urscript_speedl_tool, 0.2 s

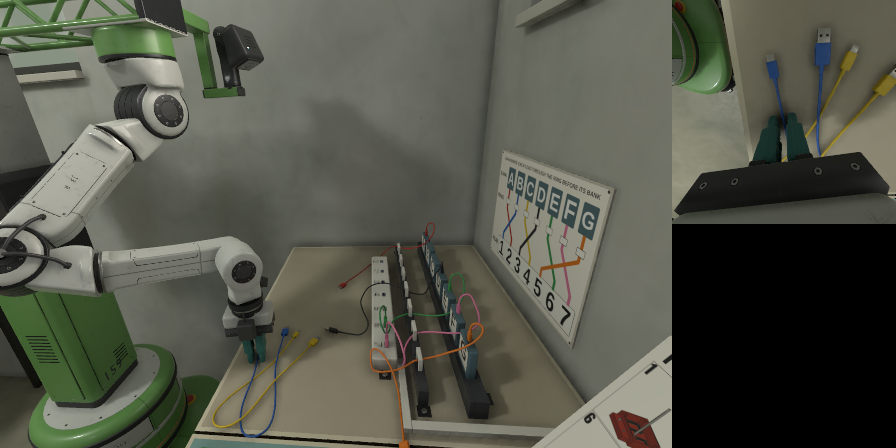R -206 501 532, 0 100 0, 100 0 8, 13. Base. Camera 514, -2 36 93, 100 6 0

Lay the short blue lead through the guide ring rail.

speedl(in_tool([0.000, 0.000, 0.000, 0.00, 0.00, 0.00]), a=5)
rq_move(254)
set_base([0.000, 0.000, 0.00])
